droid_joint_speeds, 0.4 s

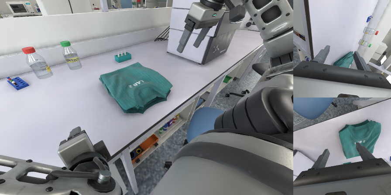R joints 108 97 -65 111 98 -115 22, 300 -472 263, 29 -2 -96, 12 99 1, 85. L joints 106 -8 -111 132 46 -103 47, 329 -45 92, 83 -11 -55, 54 -6 84, 75. Torso joints 415. Base. Head -45 41. Camera 100 -59 396, 54 -53 -66, -70 -71 0

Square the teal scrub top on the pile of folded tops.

[-0.39, 0.10, 0.42, -0.10, 0.03, -0.01, -0.18, 0.15, 0.27, 0.70, 0.18, 0.29, 0.25, 0.63, -0.59, 0.19, -0.002, 0.000, 0.000, 0.000, 0.00, 0.00]
